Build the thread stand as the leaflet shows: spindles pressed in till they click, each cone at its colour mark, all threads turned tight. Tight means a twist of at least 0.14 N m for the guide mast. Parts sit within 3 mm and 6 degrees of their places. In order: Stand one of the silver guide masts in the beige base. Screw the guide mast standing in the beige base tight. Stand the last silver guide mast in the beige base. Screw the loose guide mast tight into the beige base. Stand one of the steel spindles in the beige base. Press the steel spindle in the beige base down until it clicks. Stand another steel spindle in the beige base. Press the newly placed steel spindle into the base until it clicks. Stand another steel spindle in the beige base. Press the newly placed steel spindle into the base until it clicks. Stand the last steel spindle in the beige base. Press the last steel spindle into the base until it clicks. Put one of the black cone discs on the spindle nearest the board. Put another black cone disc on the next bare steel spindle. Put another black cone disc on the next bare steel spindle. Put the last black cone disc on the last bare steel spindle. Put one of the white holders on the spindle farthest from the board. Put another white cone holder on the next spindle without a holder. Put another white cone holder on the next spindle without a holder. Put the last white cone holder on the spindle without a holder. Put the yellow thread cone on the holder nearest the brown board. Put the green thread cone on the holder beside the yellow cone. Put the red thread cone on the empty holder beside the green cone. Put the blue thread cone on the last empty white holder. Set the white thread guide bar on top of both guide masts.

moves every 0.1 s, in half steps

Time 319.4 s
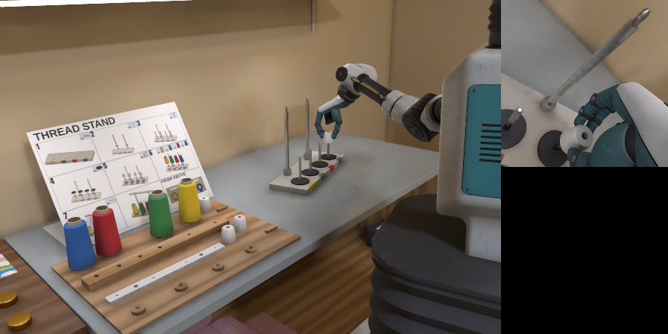C520 R562605614500600500420501559023t517528624i524567625m506565625r490543556l478541551e609570528

R502560495
R500552496
R500536496t500513496
R500522496t500510498i499495499m500495499
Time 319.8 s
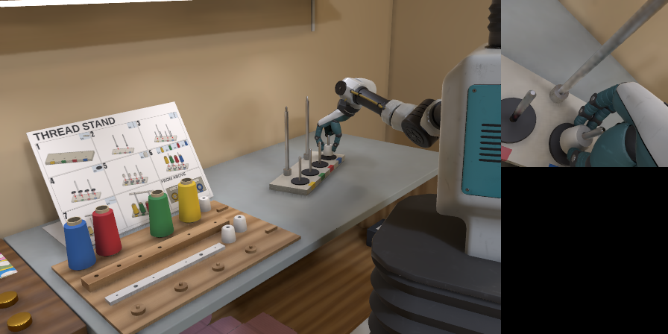C520 R562615614500600500420501559023t516528624i524567625m506566625r490543556l478541551e608573526

Rt500503500i500498500m500498500
Rt500499500i500501500m500501500
Rt501497500i500503500m500503500
Rt501496500i500505500m500505500
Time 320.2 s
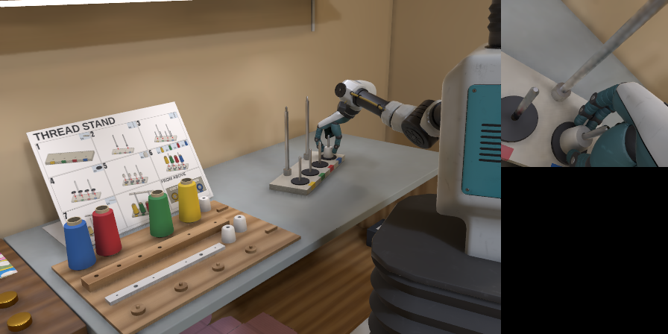C520 R562616614500600500420501559028t516525624i524569625m506568625r490543556l478541551e608574526

Rt500494500i500506500m500507500r500498503l500499502
Rt499496500i500503500m500504500r500499503l501498505
Ri499501500m500502500r500498506l500499504
Rr500499503
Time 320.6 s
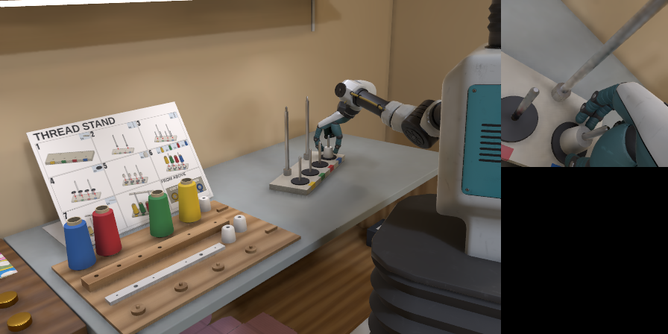C520 R562616614500600500420501559037t516521624i524573625m506573625r490541561l478540555e608574526

Rl500500502
Rr500500502
hold
Rr500500502l500500502
Rr500500502
R500486496r500500502
R500468496t499500500r500500502l501500501
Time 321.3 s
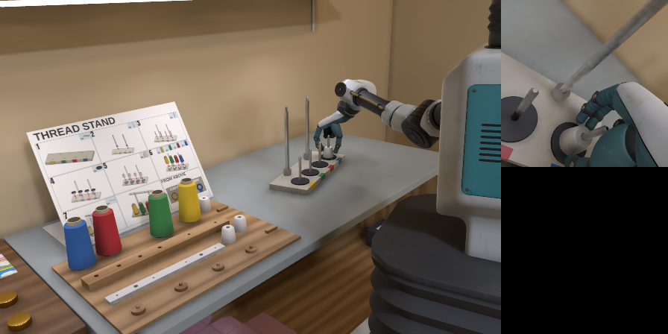C520 R561615614500600500420501559038t516521624i524573625m506573625r490541565l478540559e608574526

R501444497
R502424495r500499501
R502416495t500497500i500503500m500503500
R505426496500498500500l500499500
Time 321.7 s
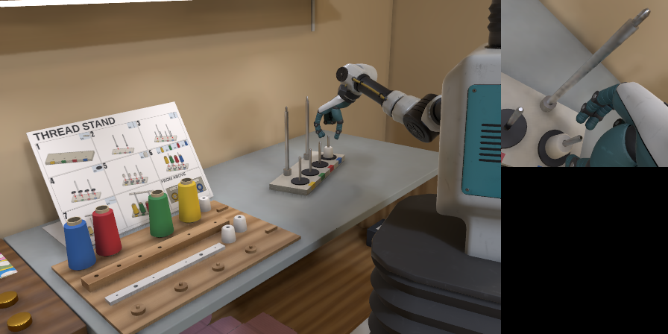C520 R562602614500600500420500560041t515519624i524575625m506575625r490540566l479540559e610571528

R512440491501494502500
R520456479501488502500
R523466459500484500500
R513472433500482500500
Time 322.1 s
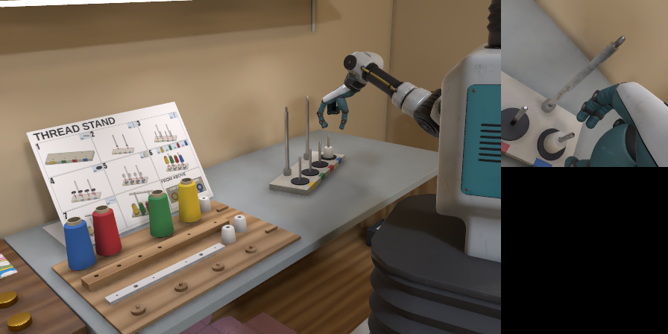C520 R565594610500600500415500553043t515518624i524576625m506576625r490540566l478539559e617568529

R491476405500482500500
R468482379500484500500
R447488368498484501500
R433494367496484501500
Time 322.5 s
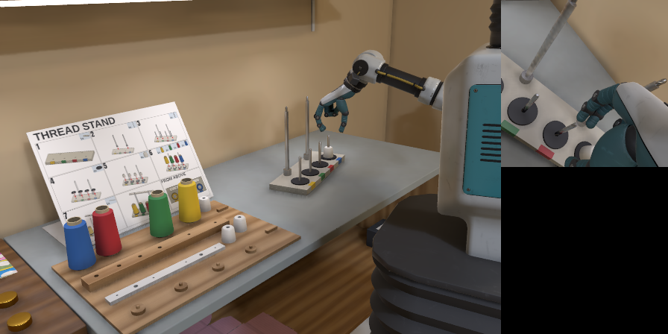C520 R558591587500600501410500543043t515518624i524576625m506576625r490540566l478539559e637564526

R424498375496486501500
R416504378498486501500
R408510385498486501500
R403512394498486501500
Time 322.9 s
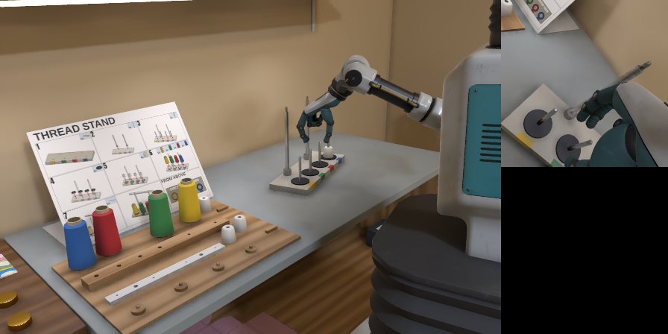C520 R542593565500600500406500534043t515518624i524576625m506576625r490540566l478539559e631575523

R398516402498486501500
R392520409500486500500
R390524421500486500500
R384528427500484500500
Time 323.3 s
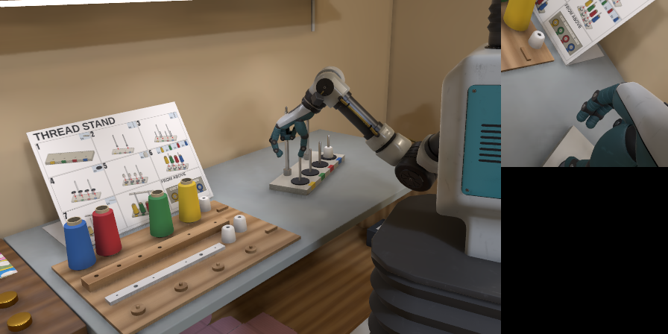C520 R521597548500600500403500525043t515518624i524576625m506576625r490540566l478539559e600596509

R380530433500486500500
R376528441502488499500
R372526447502488499500
R369526455502490499500
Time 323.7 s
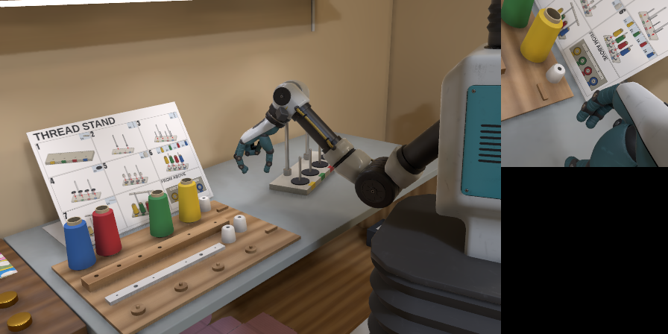C520 R496604537500600500401501516043t515518624i524576625m506576625r490540566l478539559e571598491

R370524458500492500500
R376522462501494502500
R386518467
R405516470
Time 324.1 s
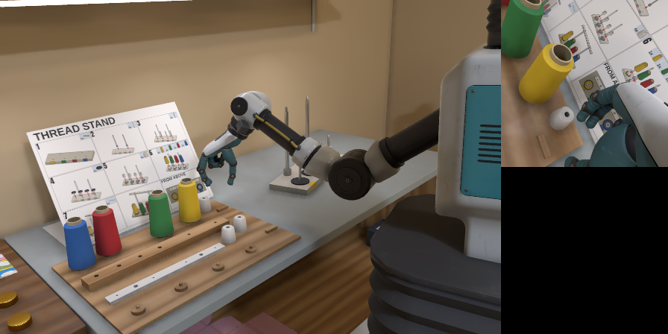C520 R472608530501600499401501512043t515518624i524576625m506576625r490540566l478539559e554589482

R429512478503500501500
R456512485501498502500
R476508492
R491504499501500502500
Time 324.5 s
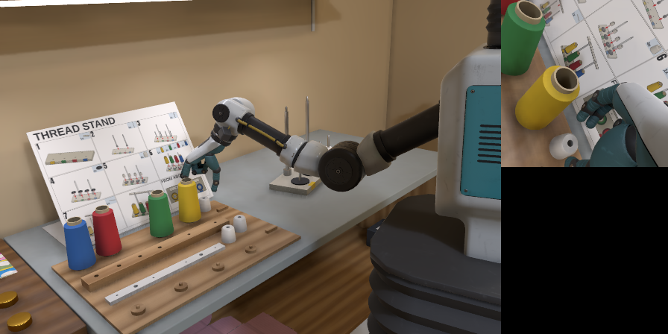C520 R463611527501600499401501511043t515518624i524576625m506576625r490540566l478539559e548583480

hold
hold
R501496497
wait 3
R502498499
hold
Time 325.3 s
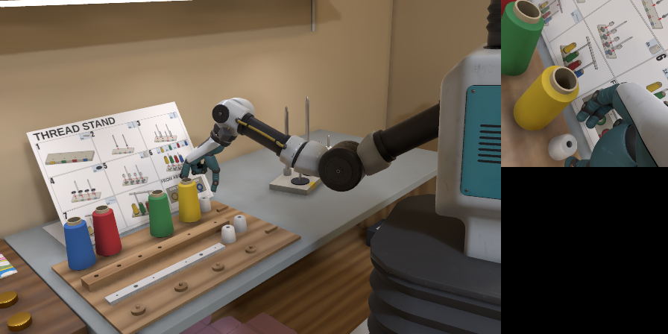C520 R463611528500600500401500511043t515518624i524576625m506576625r490540566l478539559e548582480

hold
hold
R501508497
R501522497
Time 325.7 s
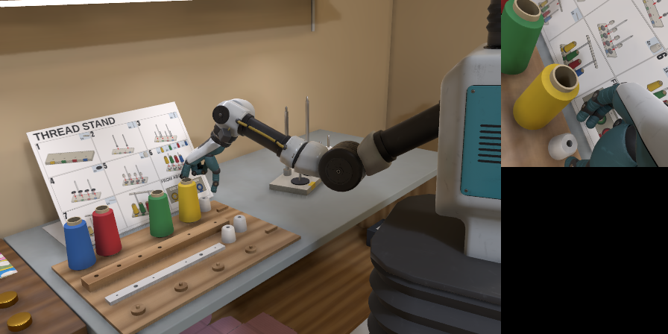C520 R463612528500600500401500511043t515518624i524576625m506576625r490540566l478539559e548583480

R503536497
R503538497t500501500m500499500
R503532497t500506499i500498500m500497499r500500499
R501520497t500502500i500497500m500497500r500501500
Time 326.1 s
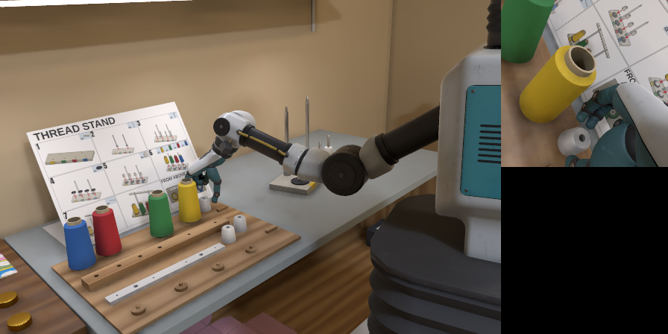C520 R464620528500600500401500511039t515521624i524575625m506574625r490540566l478539559e549585480

R501508497t500505500m500498500r500501499
Rt500499500i500501500m500501500r500500501
Rt500499500i500499500m500501500
Rt500504500i500496500m500495500
Rt500504500m500495500
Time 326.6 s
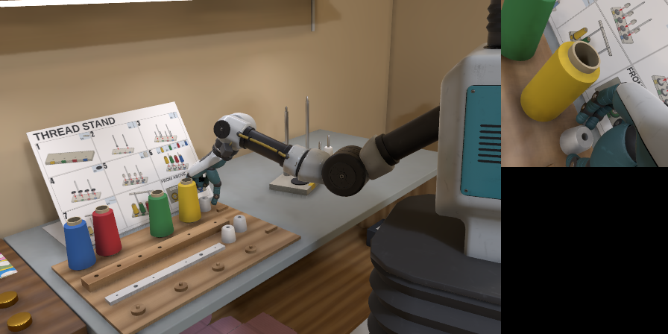C520 R464621528500600500401500511036t515522624i524573625m506573625r490540566l478539559e550585479

Rt500504500i500496500m500495500
Rt500504500i500496500m500495500
Ri500496500m500495500
Rt500504500i500495500m500495500
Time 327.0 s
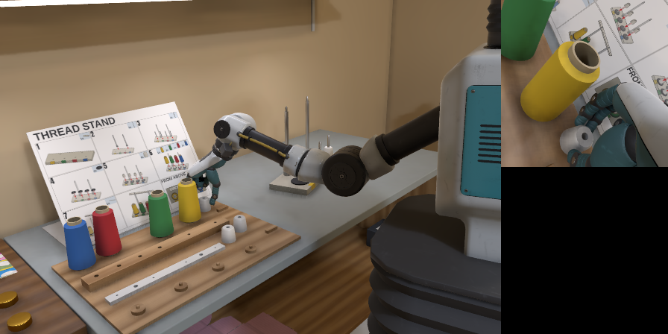C520 R464621528500600500401500511026t515526625i524567625m506566626r490540566l478539559e550585479

Rt500502500i500499500m500499500r500500499
Rt501508498i500498499m500497498r500500498l501501499
Rt501514496i499496498m500495497r500500497l501500497
Rt501515496i499494498m500494497r500500497l501500497
Ri499493499m499493498r500500497l501500497
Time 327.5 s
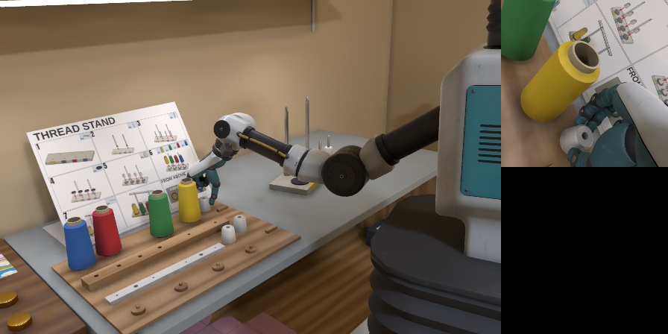C520 R464621528500600500401500511023t515528624i524567625m507566625r490540564l479539557e550585479

Rr500500497
Rr500500497l500500498
Ri499493498r500500497l500500498
hold
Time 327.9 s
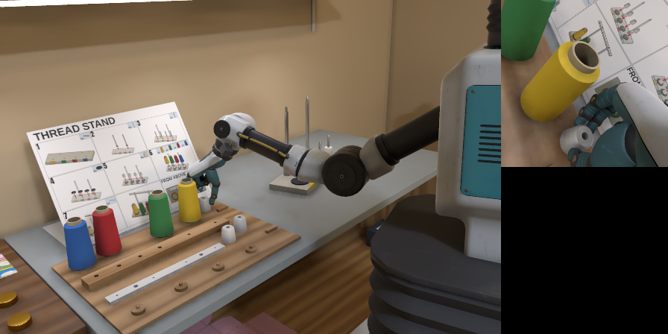C520 R464621528500600500401500511023t515528624i524567625m506565625r490540560l479539554e550585479

Rr500501497l500501498
R501492497
R504482499500502500500
R519470505500506500500r499501499l500501499
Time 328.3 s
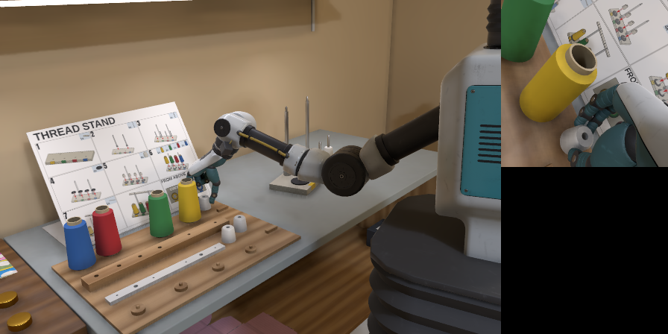C520 R464619528500600500401500512023t515528624i524567625m506565625r490541557l479540552e550585479

R540464514500510500500
R568462527500514500500
R593456535500518500500r500502499l500501499
R612450540500520500500
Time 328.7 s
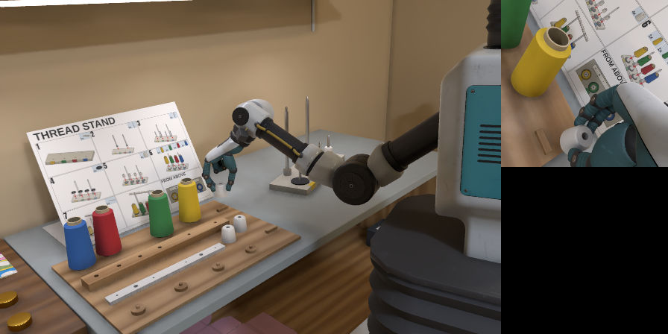C520 R478612534500600500403500522023t515528624i524567625m506565625r490542556l478542551e556591481

R621446541500522500500
R625446539499522498500
R625446539499522498500
R626446541499520498500
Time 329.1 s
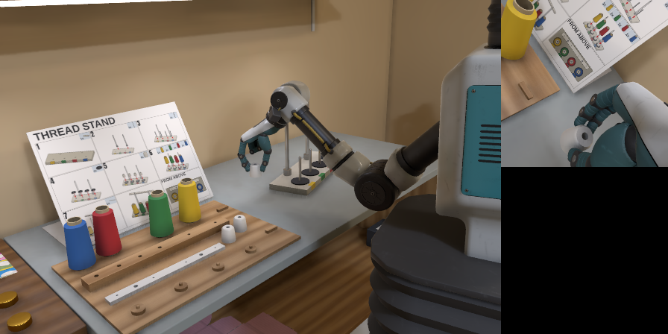C520 R502602542499600500407499537023t515528624i524567625m506565625r490543556l478542551e571599489

R624446544499520498500
R622450549499520498500
R621452556500520500500
R616460566500520500500
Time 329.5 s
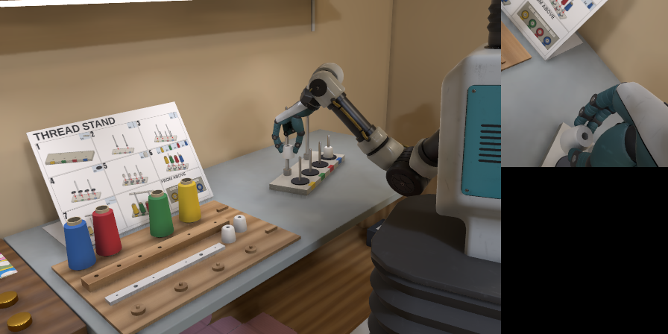C520 R526593553500600501413499549023t515528624i524567625m506565625r490543556l478542551e594598505

R611468581499518498500
R597480595497516499500
R582490606498512501500
R566500614500510500500
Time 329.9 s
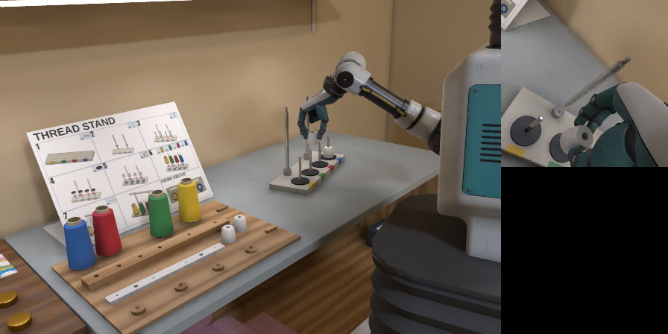C520 R544590572500600500418500557023t515528624i524567625m506565625r490543556l478542551e623581521

R552508617
R535516607501504502500
R521518588
R511516567
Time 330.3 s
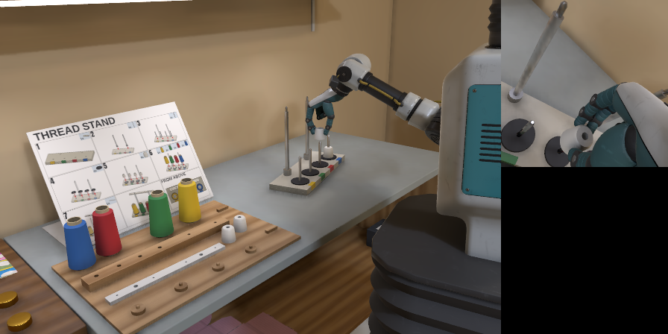C520 R551594592499600499419500559023t515528624i524567625m506565625r490543556l478542551e623576524

R506512543t500513496
R502506521
R500502506502502499500
hold
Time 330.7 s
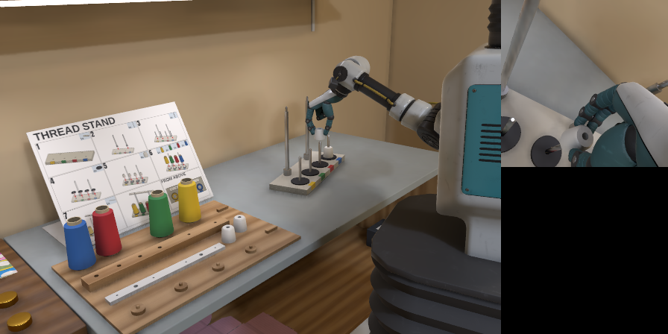C520 R551595597500600499420500560023t515528624i524566625m506565625r490543556l478542551e618576525

hold
R500496496502500499500
hold
hold
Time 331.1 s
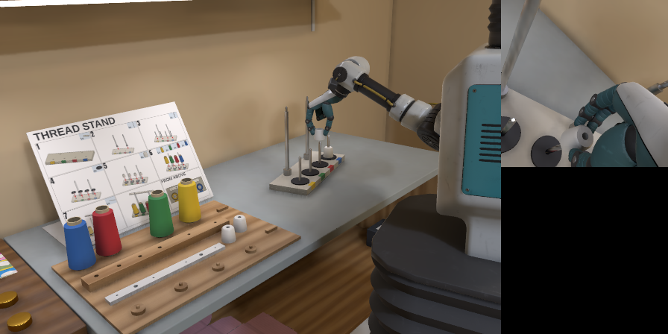C520 R551596597500600500420500560023t515528624i524566625m506565625r490543556l478542551e618576525

R503502497
R503508497
R503510497
R500508496
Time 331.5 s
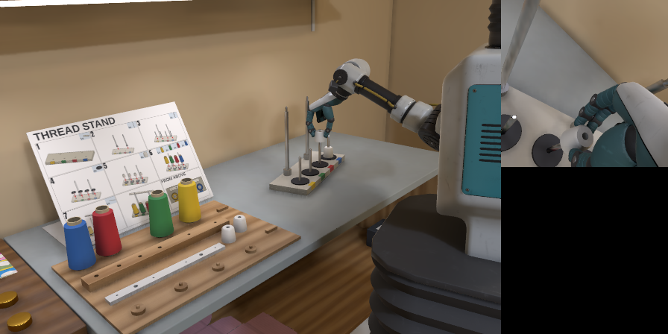C520 R552597597500600500420500560023t515528624i524566625m506565625r490543556l478542551e618577524

R500506496
R500504496
R501502497
hold
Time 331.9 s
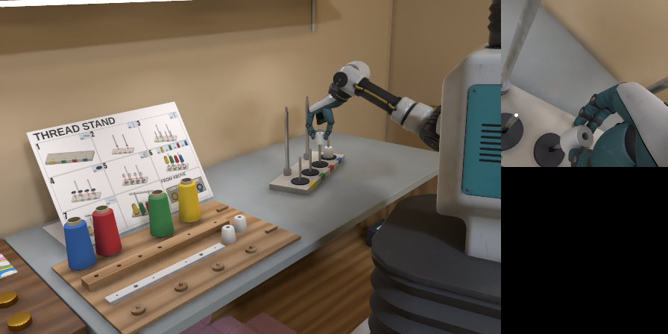C520 R552599597500600500420500560023t515528624i524566625m506565625r490543556l478542551e619577524

hold
hold
R501508497
R501524497
R500544496
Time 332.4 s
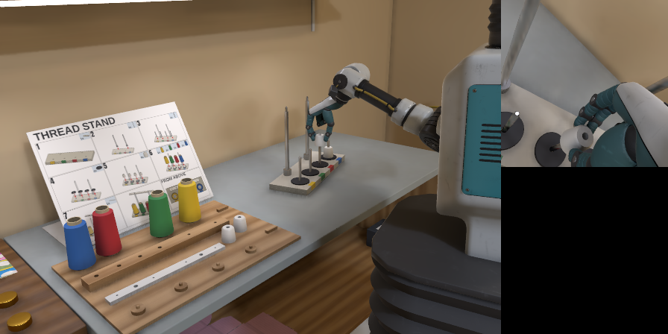C520 R552601597500600500420500560023t515528624i524566625m506565625r490543556l478542551e619578523

R500554496
R501556497
R501552497
R501536497
